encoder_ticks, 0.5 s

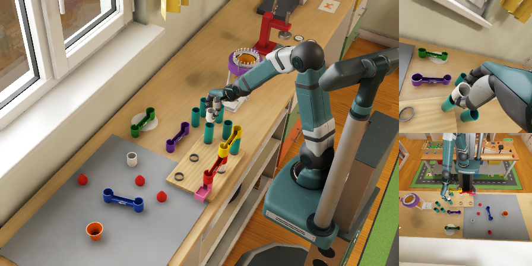R joints 15 14 130 -2 22, 532 -95 179, 10 20 -97, 85 -52 -2, 30, tips 15 22 124, 20 67 125, 3 66 125. Torso joints 582. Base. Camera -255 1246 1573, 38 -61 -70, -82 -57 5
2214,2209,3526,2025,2294,30,15,22,124,20,67,125,3,66,125,582,0,0,2048

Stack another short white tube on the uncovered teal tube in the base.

2215,2230,3523,2013,2292,15,17,42,119,20,55,121,4,59,123,582,0,0,2048
